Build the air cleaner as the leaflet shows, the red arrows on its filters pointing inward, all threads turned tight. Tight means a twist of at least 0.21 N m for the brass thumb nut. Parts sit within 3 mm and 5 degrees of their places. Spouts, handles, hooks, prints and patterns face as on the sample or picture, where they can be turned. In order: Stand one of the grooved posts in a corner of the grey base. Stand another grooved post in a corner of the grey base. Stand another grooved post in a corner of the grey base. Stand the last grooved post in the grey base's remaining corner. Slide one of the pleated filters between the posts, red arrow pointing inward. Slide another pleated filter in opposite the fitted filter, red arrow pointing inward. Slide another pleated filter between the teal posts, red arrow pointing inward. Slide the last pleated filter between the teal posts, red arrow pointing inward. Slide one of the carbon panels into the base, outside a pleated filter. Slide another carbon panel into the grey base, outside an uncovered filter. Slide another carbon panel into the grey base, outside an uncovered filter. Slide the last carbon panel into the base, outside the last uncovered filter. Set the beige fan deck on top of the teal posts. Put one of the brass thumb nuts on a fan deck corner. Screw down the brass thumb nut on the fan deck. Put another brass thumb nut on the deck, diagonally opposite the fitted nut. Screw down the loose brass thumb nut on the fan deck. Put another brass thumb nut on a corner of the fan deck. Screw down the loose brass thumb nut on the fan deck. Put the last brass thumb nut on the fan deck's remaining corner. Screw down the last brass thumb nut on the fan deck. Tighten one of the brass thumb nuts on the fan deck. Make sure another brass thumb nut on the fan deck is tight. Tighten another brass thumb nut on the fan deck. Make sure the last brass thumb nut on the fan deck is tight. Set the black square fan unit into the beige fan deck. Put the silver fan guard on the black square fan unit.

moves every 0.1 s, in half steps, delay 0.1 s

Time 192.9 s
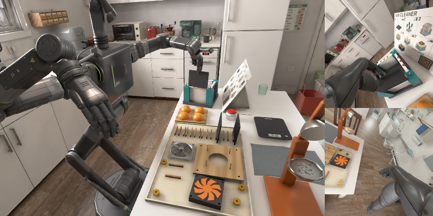C528 R455574368500600500578500437096t515488623i521606624m504606625r487607622l472604602e367564376 L557609577500600508462507408001t515461624i524445625m506444625r490458556l478458551e500563613

L500504502
L500506502502500502500
L500508500
L502510498
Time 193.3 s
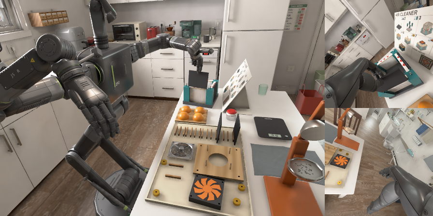C528 R454574368500600500578500437096t515488623i521606624m504606625r487607622l472604602e367564376 L557611578499600509462507408001t515461624i524445625m506444625r490458556l478458551e501564613

L502512498
L507508497
L509504497
L507502497
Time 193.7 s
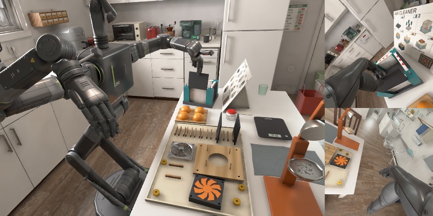C528 R454574368500600500578500437096t515488623i521606624m504606625r487607622l472604602e367564376 L558613577499600509462507408001t515461624i524445625m506444625r490458556l478458551e501564612

L502506500498500498500
L498510502
L495510503498500498500
L496508501
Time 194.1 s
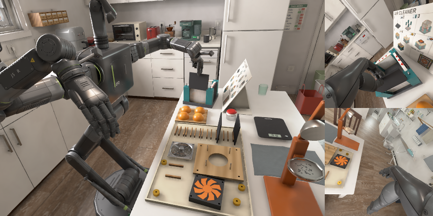C528 R454574368500600500578500437096t515488623i521606624m504606625r487607622l472604602e367564376 L557614577500600508462507408001t515461624i524445625m506444625r490458556l478458551e501565613

L498506502500500498500
L500502500
hold
hold
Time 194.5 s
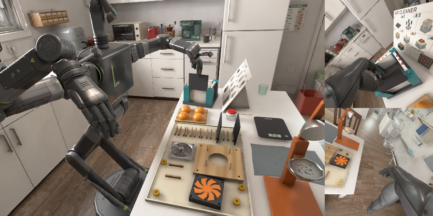C528 R454574368500600500578500437096t515488623i521606624m504606625r487607622l472604602e367564376 L557615578501600508462508408001t515461624i524445625m506444625r490458556l478458551e500565613

L500508500498500498500
L496522499496500497500
L496544501496500497500
L500560502
L502572500
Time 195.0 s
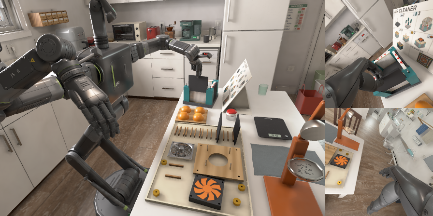C528 R454574368500600500578500437096t515488623i521606624m504606625r487607622l472604602e367564376 L556623578503600506462507408001t515461624i524445625m506444625r490458556l478458551e499567614

L502574498e509508494
L500566498
L500552498
L500532498
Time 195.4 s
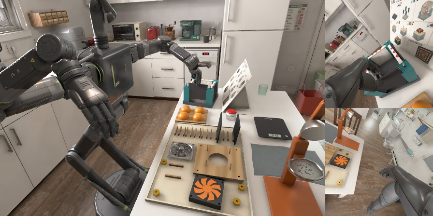C528 R455574368500600500578500437096t515488623i521606624m504606625r487607622l472604602e367564376 L556635577503600506462507408001t515461624i524445625m506444625r490458556l478458551e501569613

L502516500
L502504500
hold
hold
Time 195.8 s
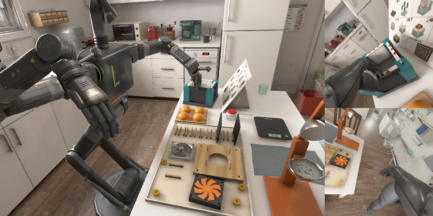C528 R454574368500600500578500437096t515488623i521606624m504606625r487607622l472604602e367564376 L556638577503600506462507408001t515461624i524445625m506444625r490458556l478458551e501570612

Lt501494498i499504499m500503499
Lt500501500i500501500m500501500
Li500499500m500499500
Lt500501500i500498500m500498500
Lt500502500i500497500m500497500
Lt500503500i500496500m500497500
Lt500507500i500491500m500494500r500500503l500501503
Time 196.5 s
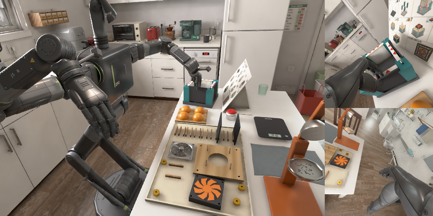C528 R454574368500600500578500437096t515488623i521606624m504606625r487607622l472604602e367564376 L556638577503600506462507408009t514465625i524443625m507440625r490458556l478458551e501570612

Li500490500m500496500r500501504
Li500491500m500497500r500503504l501502506
Li500494500r500501505
Li500499500r500501504l500500503
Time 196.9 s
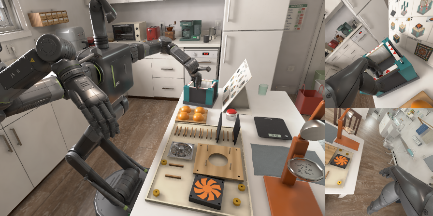C528 R454574368500600500578500437096t515488623i521606624m504606625r487607622l472604602e367564376 L556639577503600506462507408020t514470624i524433625m506437625r490460561l479460556e501570612

Li500503500m500498501r500499503l500500502
Lr500500502l500500502
Li500503500r500500502
L502486498
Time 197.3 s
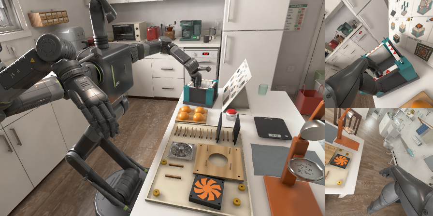C528 R454574368500600500578500437096t515488623i521606624m504606625r487607622l472604602e367564376 L556638577503600506462507408019t514471625i524436625m506436625r490460565l478460559e501570612

L502460500r500500501
L506436491
L510422475500502500500
L517432450500512500500m500501500l500501500
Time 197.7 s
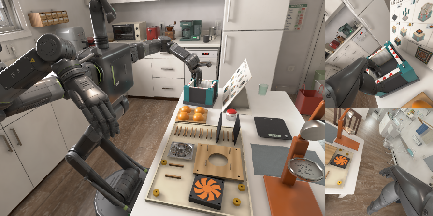C528 R454574368500600500578500437096t515488623i521606624m504606625r487607622l472604602e367564376 L557626574503600506461507408020t514471625i524436625m506435626r490460566l478460559e501568612

L526454423502524502500
L532480408502532502500
L535496407500536502500e548488450
L532502410500540502500
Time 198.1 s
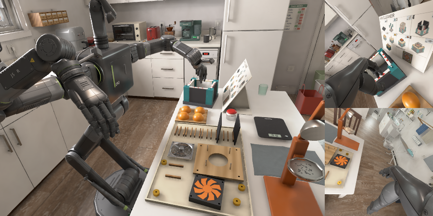C528 R455574368500600500578500437096t515488623i521606624m504606625r487607622l472604602e367563376 L562622559503600506444506417019t514471625i524436625m506436626r490460566l478461559e510566604

L531502414500540502500
L529506416500540502500
L529506416498538500500
L529508414498540502500
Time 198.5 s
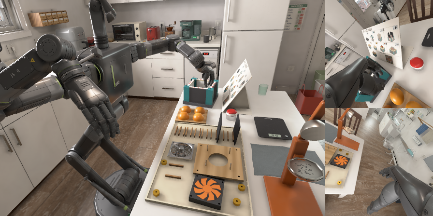C528 R455574368500600500578500437096t515488623i521606624m504606625r487607622l472604602e367563376 L568623541503600505423506436019t514471625i524436625m506436626r490460566l478461559e517565595

L531506414498540502500e529498452
L531506414500540502500e526494454
L531504416500538500500e524496454
L529506416498538502500e522502453
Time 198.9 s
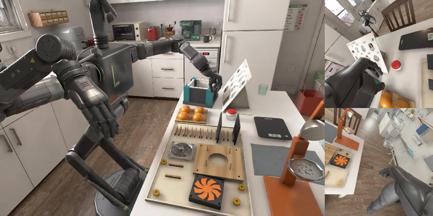C528 R455574368500600500578500437096t515488623i521606624m504606625r487607622l472604602e367563376 L575624523503600504409504460019t514471625i524436625m506436626r490460566l478461559e523564585

L529508416498540502500e520504455
L529506416498540502500e518502454
L531506416498540502500
L531506414498540502500
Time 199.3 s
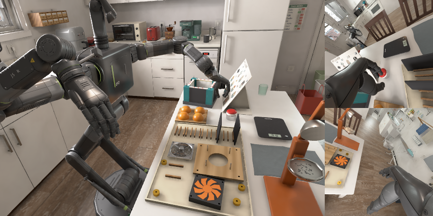C528 R455574367500600500578500437096t515488623i521606624m504606625r487607622l472604602e367563376 L580626506502600503401502487019t514471625i524436625m506436626r490460566l478461559e527565575

L529508416498538502500
L529510414496538501500
L532512412496538501500
L531520414498534502500e510512433
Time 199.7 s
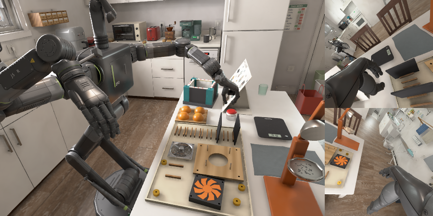C528 R455574367500600500578500437096t515488623i521606624m504606625r487607622l472604602e367563376 L587628485500600501401500517019t514471625i524436625m506436626r490460566l478461559e530568563

L528530422498524500500
L523536441498514500500
L511538470
L503530492
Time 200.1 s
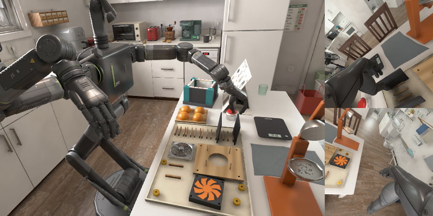C528 R455575367500600500578500437096t515488623i521606624m504606625r487607622l472604602e367563376 L591635475500600500403500526019t514471625i524436625m506436626r490460566l478461559e531572551

L500516502
hold
hold
L500498502
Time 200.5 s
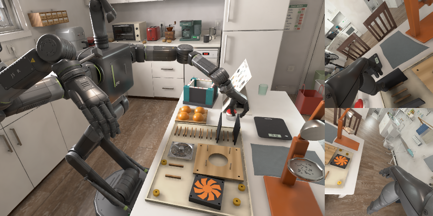C528 R455574368500600500578500437096t515488623i521606624m504606625r487607622l472604602e367563376 L591637475500600500403500526019t514471625i524436625m506436626r490460566l478461559e531573551

hold
hold
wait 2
L499498504
hold
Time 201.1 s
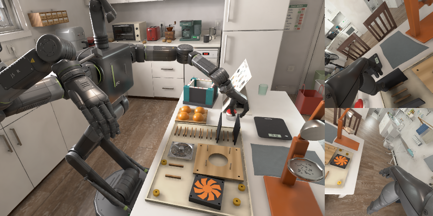C528 R455575367500600500578500437096t515488623i521606624m504606625r487607622l472604602e367563376 L591637475500600500403500526019t514471625i524436625m506436626r490460566l478461559e531573551

L499498504
hold
hold
L510514500
L518530499502498500500
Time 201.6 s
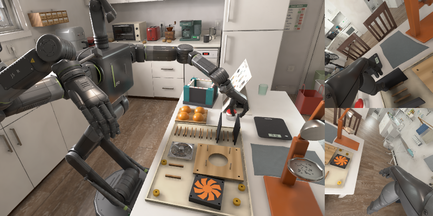C528 R455574367500600500578500437096t515488623i521606624m504606625r487607622l472604602e367563376 L592638475500600500403500526019t514471625i524436625m506436626r490460566l478461559e531574550

L516540499
L508534501
L502522502
hold
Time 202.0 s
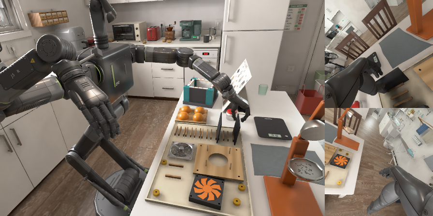C528 R455575367500600500578500437096t515488623i521606624m504606625r487607622l472604602e367563376 L594645475500600501403500525019t514471625i524436625m506436626r490460566l478461559e530578547

hold
hold
Lt501497500i500502500m500503500
Lt501494500i500504500m500506500
L500498502i500504500
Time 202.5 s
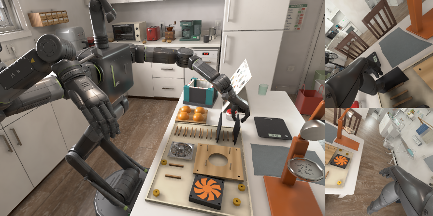C528 R455575367500600500578500437096t515488623i521606624m504606625r487607622l472604602e367563376 L594645475500600501403500525014t515468625i524438625m506439626r490460566l478461559e530578547

Lt500495500i500504500m500506500
Lt500495500i500504500m500506500
Lt500495500i500504500m500506500
Lt500500499i500505500m500501499
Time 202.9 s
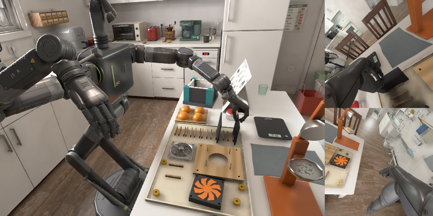C528 R455575367500600500578500437096t515488623i521606624m504606625r487607622l472604602e367563376 L594645475500600501403500525004t515463625i524443625m507445626r490460566l478461559e530578547

Lt500500499i500505500
Li500505500
Lt500495499i500500499m500503499
Lt501490498i499501499m499505499r500500498l501499499
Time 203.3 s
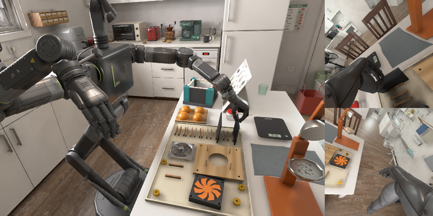C528 R455575367500600500578500437096t515488623i521606624m504606625r487607622l472604602e367563376 L594645475500600501403500525004t515465625i524447626m507445625r490460566l478461559e530578547

Lt501486496i499503498m499506498r500500497l501499497
L500494502i499505498m499506497
L500472502m500507497r500500497l501500497
L500442502r500500497e505466507
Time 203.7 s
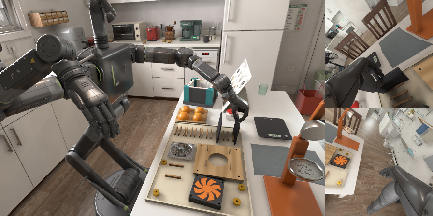C528 R455575367500600500578500437096t515488623i521606624m504606625r487607622l472604602e367563376 L593644475500600501403500525001t515462624i524446625m506446625r490460563l479460557e531577548

L500414502l500500498e504450511
L497398508r500500497l500500498e503446517
L489398528e499448540
L480410557r500499497l500499498e494452570
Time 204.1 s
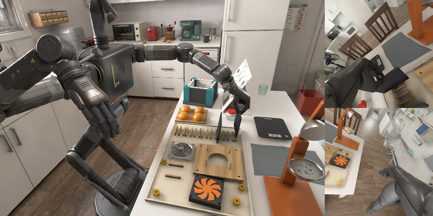C528 R455575367500600500578500437096t515488623i521606624m504606625r487607622l472604602e367564376 L593625476500600501403500525001t515462624i524446625m507446626r490460559l479460554e531567552

L471432584498502502500e487464597
L466450600498504502500e479472610
L462462609500504500500r499499499l500499499e472486611
L463468607502506500500e465490606
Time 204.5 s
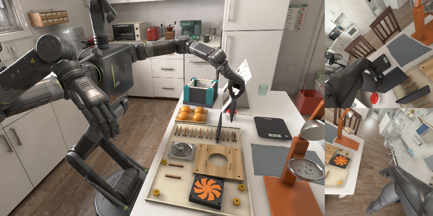C528 R455574368500600500578500437096t515488623i521606624m504606625r487607622l472604602e367564376 L586613495501600500404501527001t515462624i524446625m507446626r490459557l479459552e527561573

L462472609500506500500e454492610
L463474607500506500500m499507496r500499499l500499499
L460478609500504500500
L462478609500506502500
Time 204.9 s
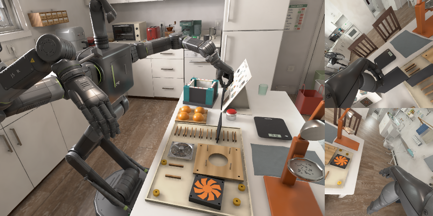C528 R455574368500600500578500437096t515488623i521606624m504606625r487607622l472604602e367563376 L578608517502600500405501530001t516463624i524446625m507447625r490458556l478458551e517560595

L462478609500506502500
L462480609500506500500
L462482609500504500500
L462482609500504500500
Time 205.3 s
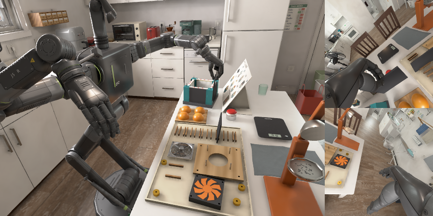C528 R455574368500600500578500437096t515488623i521606624m504606625r487607622l472604602e367563376 L570604539502600500406502534001t516463624i524446625m507447625r490458556l478458551e501563612

L463484607500506500500
L462486609500506500500
L463488607500506502500
L463488607500506502500
